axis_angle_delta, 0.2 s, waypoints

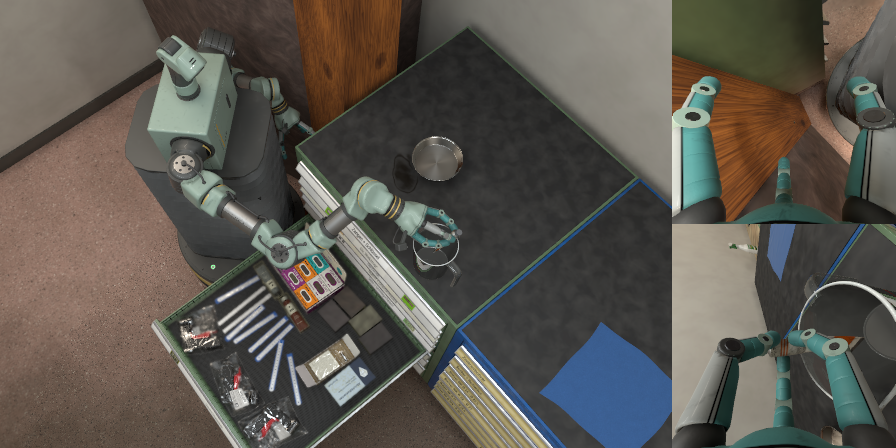R 772 -354 1172, 88 -23 -40, -26 47 -84, 22, tips 0 -13 146, 12 8 146, -25 14 151. L 276 164 692, 45 -34 -82, -69 -72 -9, 142, tips 0 82 147, 71 -41 147, -71 -41 147. Camera 622 -989 2710, -8 38 -92, 99 12 -4

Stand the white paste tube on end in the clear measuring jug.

right position: 0.0 -0.1 -1.1; rotation: 0.81 0.59 0.06 0.1; gripper: 0.7; thumb: 0.0 0.1 -0.1; index: -0.6 0.2 -0.2; middle: 1.1 -0.5 -0.3
left position: 0.0 0.0 0.0; rotation: -0.40 -0.91 -0.05 0.1
